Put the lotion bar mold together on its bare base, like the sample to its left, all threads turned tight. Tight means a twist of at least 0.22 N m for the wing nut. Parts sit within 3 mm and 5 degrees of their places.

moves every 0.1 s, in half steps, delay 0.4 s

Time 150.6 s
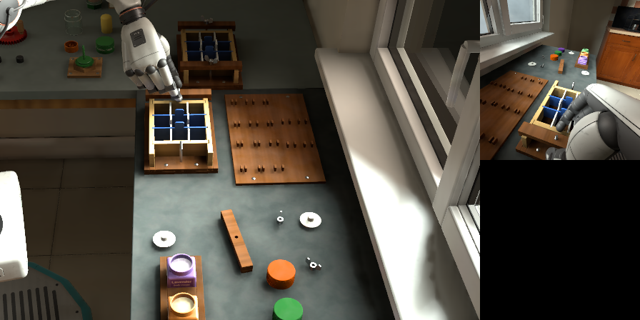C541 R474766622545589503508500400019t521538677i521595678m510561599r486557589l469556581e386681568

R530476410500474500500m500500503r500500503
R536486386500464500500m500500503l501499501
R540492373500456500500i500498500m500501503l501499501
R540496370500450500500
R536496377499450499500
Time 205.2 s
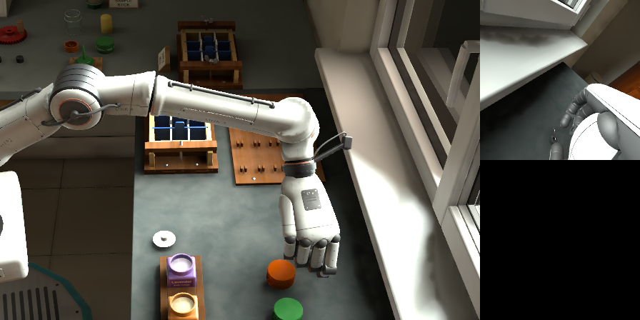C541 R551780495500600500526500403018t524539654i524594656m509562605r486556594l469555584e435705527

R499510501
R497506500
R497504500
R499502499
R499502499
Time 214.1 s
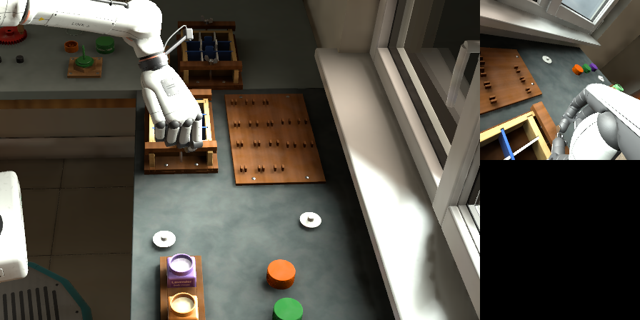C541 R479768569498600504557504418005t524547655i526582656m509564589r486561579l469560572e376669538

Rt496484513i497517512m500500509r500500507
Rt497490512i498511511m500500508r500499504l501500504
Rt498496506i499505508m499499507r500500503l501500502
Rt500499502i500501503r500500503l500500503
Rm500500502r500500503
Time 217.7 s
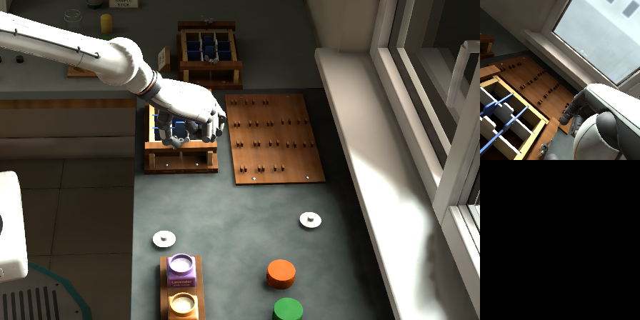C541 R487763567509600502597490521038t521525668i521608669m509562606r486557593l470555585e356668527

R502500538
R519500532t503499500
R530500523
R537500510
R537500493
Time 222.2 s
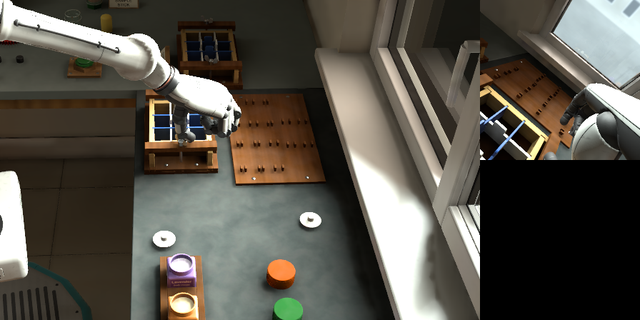C541 R495763571509600503597490521036t525528667i521608669m509562606r486557593l470555585e364667529

R470500523
R481500534t502497500
R497500538
R511498538t503498499
R525498529t504500499
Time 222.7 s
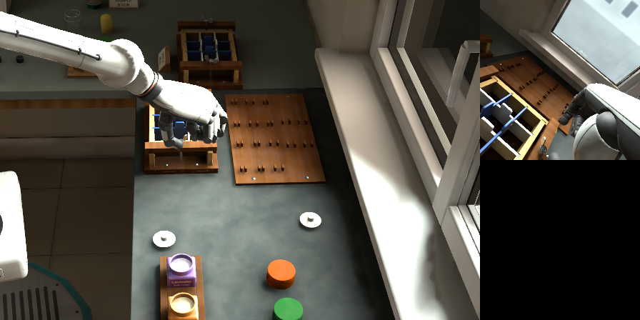C541 R486763568510599503597490521036t518528667i521608669m509562606r486557593l470555585e355668526

R533498517
R537500502t503503499
R538500486t501504499
R529498472
R516498463t498503499
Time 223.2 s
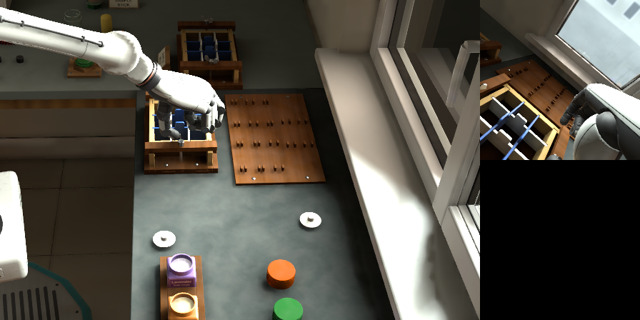C541 R488763577509600502597490521040t521524666i521608669m509562606r486557593l470555585e362667528

R500498459
R486502459t496501500
R472502468t496498501
R461502480
R458502498t498496501
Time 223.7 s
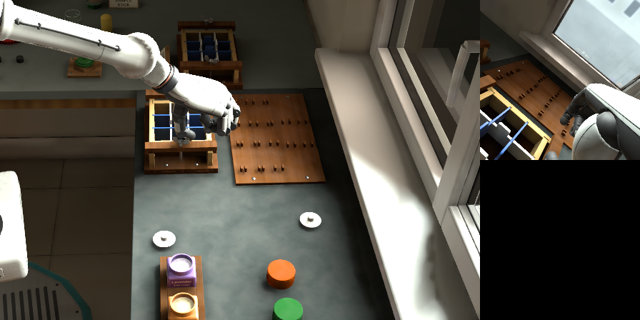C541 R495763572509600503597490521035t524528665i521608669m509562606r486557593l470555585e365667529

R462502514t500496500
R472500526t501496500
R484498532
R492498523t502497500
Rt503499500
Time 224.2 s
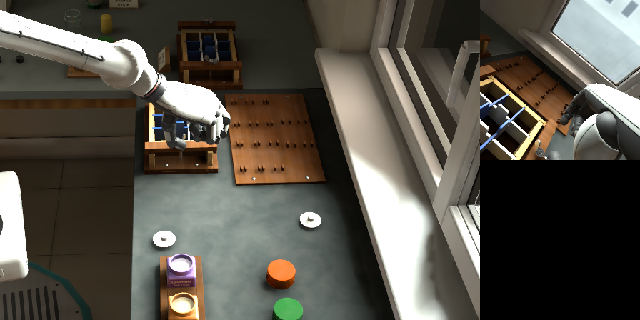C541 R487763568510599503597490521035t519529665i521608669m509562606r486557593l470555585e356668527

R501498496t504499500
R503498489t505500500
hold
hold
hold
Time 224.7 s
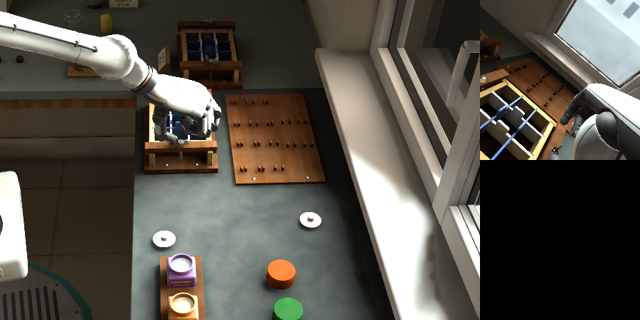C541 R484763572510600502597490521038t519525665i521608669m509562606r486557593l470555585e356668526

R493502496t500501499i502495490
R489504495i503489488
R490506493500498503500t499501500i503489490
R494510495499494504500i502490496
R496512496499494504500i501491499
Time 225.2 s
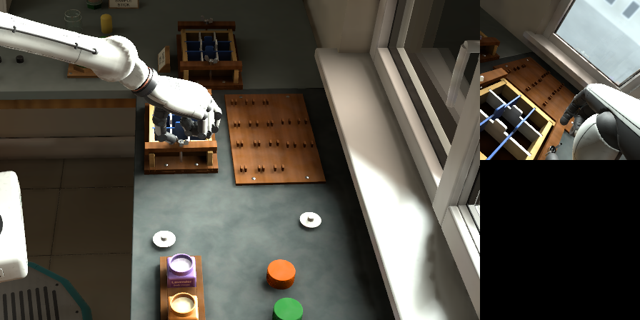C541 R484764571510600503597490521037t522525665i521606666m509562606r486557593l470555585e355668526

R496510496499494504500t500502499i500499500
R496510496499494504500t500507495i500497498m500500498r500500499l500501499
R496510496499492504500t500514491i501492496m500499495r500500496l501501496
R494508497499492504500t502519490i503486494r500500496
R494502497499492504500t502515493i502488496m500500495r500500496l501501496
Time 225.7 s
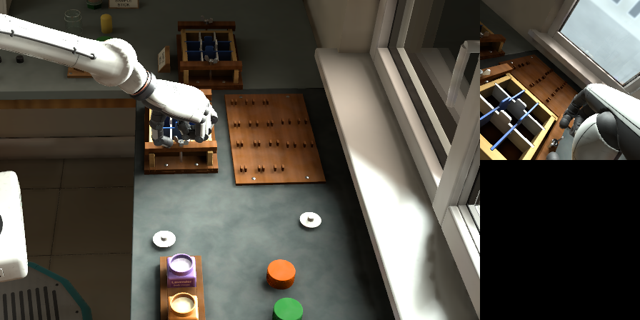C541 R482766570506600502596493525028t523527664i525591656m509562606r486557593l470555585e355668526

R494500500499492504500t503512493i502489497m500500495r500500496l501501496
R494500500500494506500t501496501i498507505m500501505r500500505l500499504
R496502499502494504500t501494501i499504504r500500505
R499500499500496503500t501502500i499500502m500501503r500501502l500500502
R499500499499498501500t501511497i501491497m500500495r500500496l501501496
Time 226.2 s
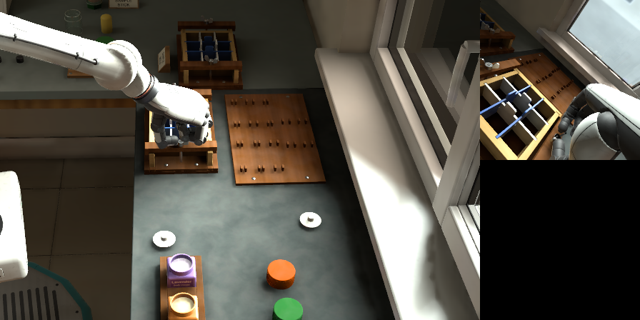C541 R481767570502600501594498533001t524548653i527579652m509562598r486557588l470557579e357668527

R500498500499498501500t500504501i500503501m499500502r500500502l500500501
R499500499i499506502m499500503r500500503
Rt500498502i499507502r500500503l500500503
R499500499500512500500i499502501m500500501r500500501l500500501
R499500499500522500500m500500501
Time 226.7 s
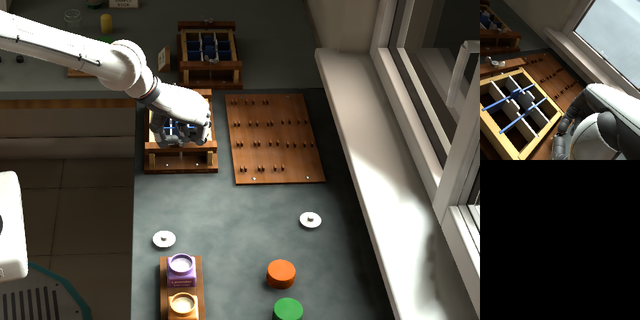C541 R480768570500600500593500536000t525550653i526580655m509562601r486557590l470556581e358667527

R499500499500526500500
R497498500500530500500
R497498500500532500500
R499498499500534500500
R500498500499540499500
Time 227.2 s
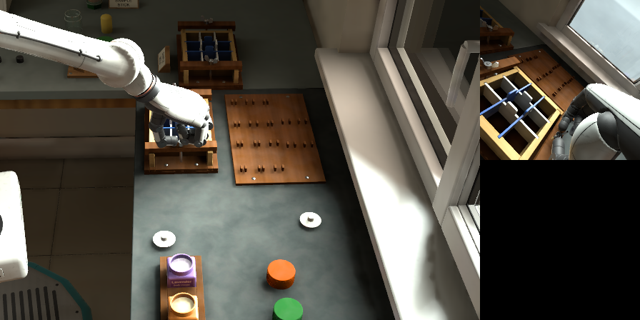C541 R480768569499600501597501523005t524548655i525586657m509562605r486557594l469555584e357667527

R500498500499544499500
R499498499500550500500i500499500
R499500499499554501500
R499500499499558501500t501502499i500498499
R499500499499556501500
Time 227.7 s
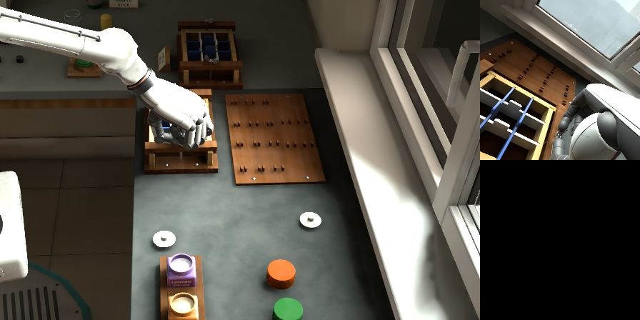C541 R480768569500600501599501488006t524547655i525586657m509562605r486557594l469555584e358667527

R499500499499556501500
R497498500499558501500t502503499
R497498500499558501500
R497500500500556503500
R497500500500558503500t503504499i500498499
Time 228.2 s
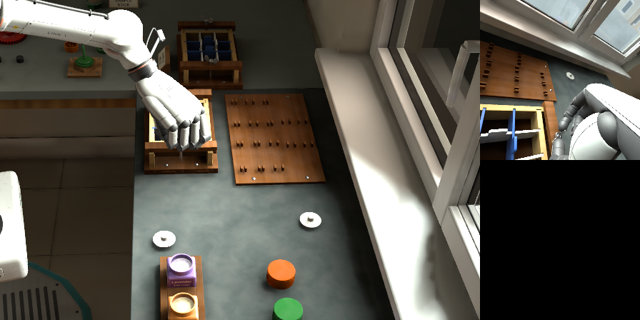C541 R479768569500600501580501439006t523546655i525586657m509562605r486557594l469555584e368668532

R499500499500558503500t503504499
R497500500500558503500
R497500500500556503500t504505499
R497500500500552503500
R497500500500548503500t505505498
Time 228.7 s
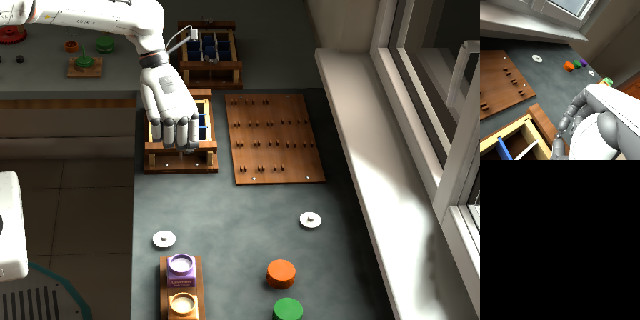C541 R479768569501600501537500407006t523546655i525586657m509562605r486557594l469555584e381670542

R499500499500538503500t505506498
R499500499500526503500i500497498
R497498497501514501500t506506498
Rt506506498
hold
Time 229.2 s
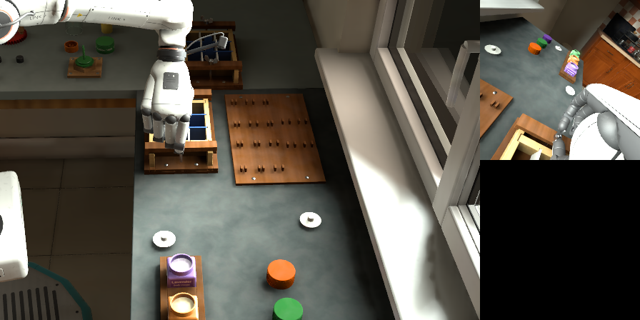C541 R479768570500600500493500400006t522547655i525586657m509562605r486557594l469555584e393675549

Rt507506498
Ri499496499
hold
Rt508503498i499500499
R499498499500490500500t508496500i498507499
R499498499500476500500t507491497i497514498
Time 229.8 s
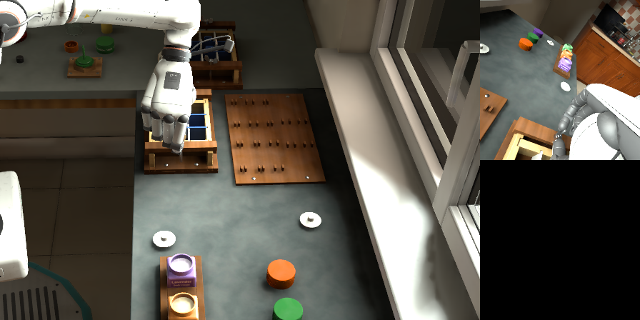C541 R479768570499600501488501401006t523547655i525586657m509562605r486557594l469555584e394676549

R500496497500462500500t508482506i494522507
R501496496501456499500t504476516i495523518
R500494497501462499500t496479521i498513519
R499488499500470500500t491490514i500503511
R499478499500484500500t492499506
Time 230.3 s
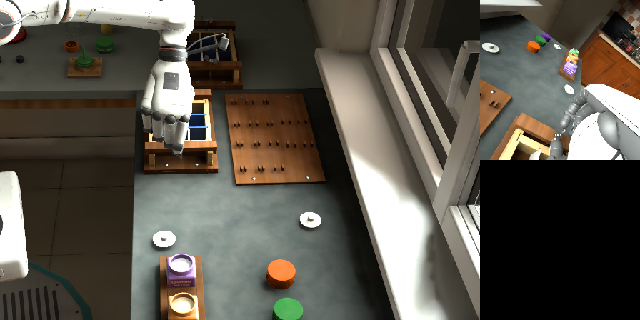C541 R479768570499600500506500400022t530538655i523600657m509562605r486557594l469555584e390674547

R499466499t495503501
R500446497
R500430497499496499500
R500432497497476497500
R499444499494454497500
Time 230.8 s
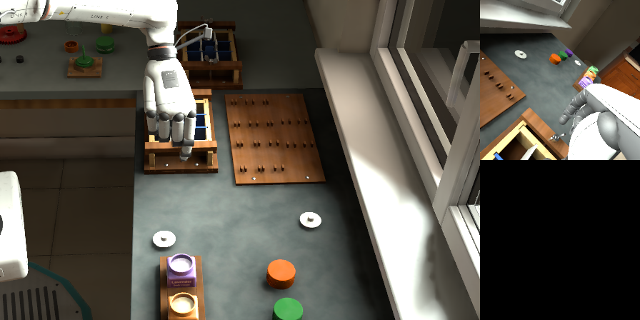C541 R479763570499600501528501404046t522520676i521612676m509562605r486557594l469555584e383671543

R497456497494442497500
R498462496496440496500
R498466496496438493500
R498468496496438493500
R500468494498440493500
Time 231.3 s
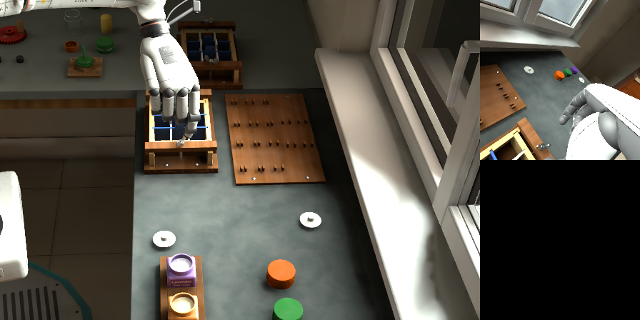C541 R479748569501600497555497417045t521521675i521612676m509562605r486557594l469555584e373668536

R501468493498440493500
R500470492500438492500
R501472490500440492500
R505476486501446493500
R508482483501452493500
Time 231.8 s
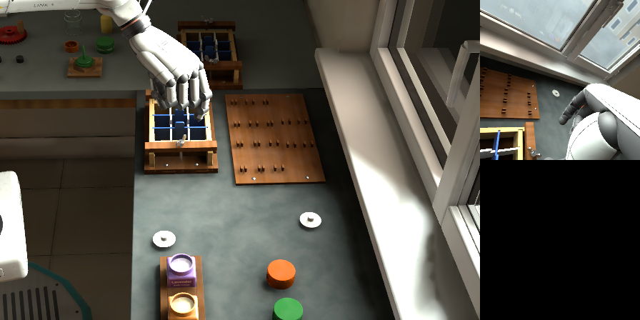C541 R480739568508600496592491461045t521521675i521612676m509562605r486557594l469555584e355668524

R509486481503458494500
R511492480503464494500
R514498477503468494500
R514500477504472496500
R514500480503476497500
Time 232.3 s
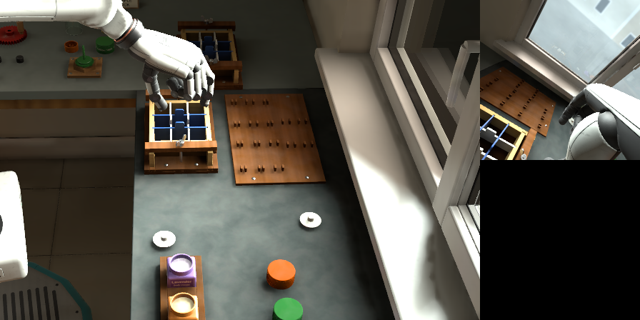C541 R482733565514599501599486510045t521521675i521612676m509562605r486557594l469556584e343670522

R511500486501484499500
R504500493
hold
hold
hold
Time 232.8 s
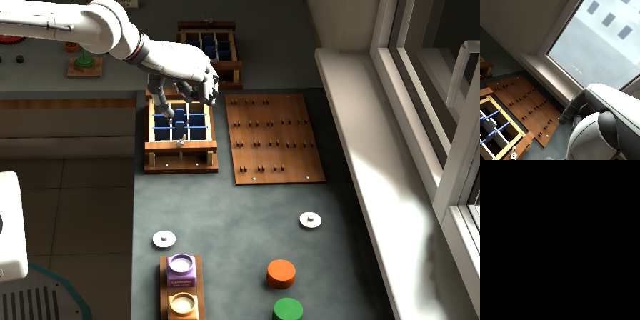C541 R485733560516598506592483534045t521521675i521612676m509562605r486557594l469556584e344669526

hold
hold
hold
hold
hold
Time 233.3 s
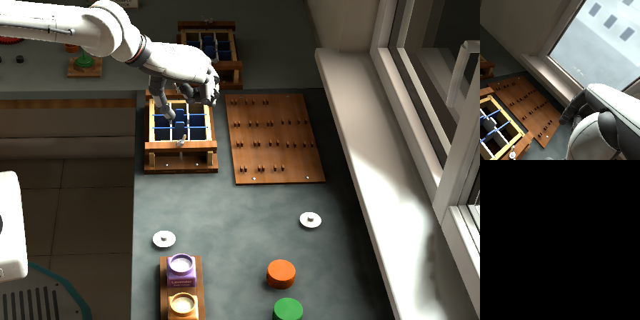C541 R485733560516598506593483534045t521521675i521612676m509562605r486557594l469555584e344669526

hold
hold
hold
hold
hold
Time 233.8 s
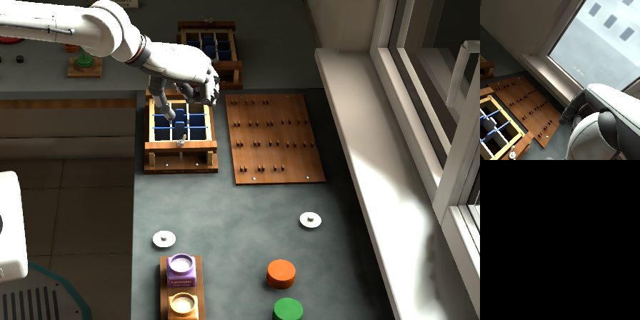C541 R485733560516598506593483534045t521521675i521612676m509562605r486557594l469556584e344669526

done
